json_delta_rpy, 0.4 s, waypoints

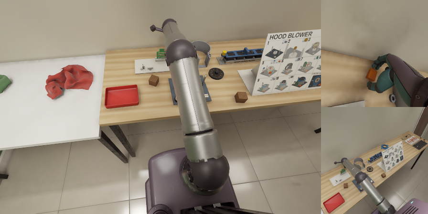R 825 -27 23, 0 -1 -100, 90 -43 0, 48, tips 15 15 124, 24 78 126, 6 79 125, -10 41 66, -22 40 59. Base. Camera 11 145 646, 51 -7 -86, -13 -99 0

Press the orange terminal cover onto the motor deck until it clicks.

{"arm": {"position": {"x": 0.4, "y": -0.3, "z": -1.6}, "rotation": {"roll": 0.0, "pitch": -0.1, "yaw": 0.0}, "grip": 0.34, "thumb": {"thumb_x": 0.0, "thumb_y": 11.0, "thumb_z": 0.0}, "index": {"index_x": 0.0, "index_y": -5.0, "index_z": 0.0}, "middle": {"middle_x": 0.0, "middle_y": -11.0, "middle_z": 0.0}, "ring": {"ring_x": 0.0, "ring_y": 0.1, "ring_z": -0.4}, "little": {"little_x": 0.2, "little_y": 0.0, "little_z": 0.0}}, "base": {"forward": -0.2, "left": 0.0, "turn_left": 0.0}}
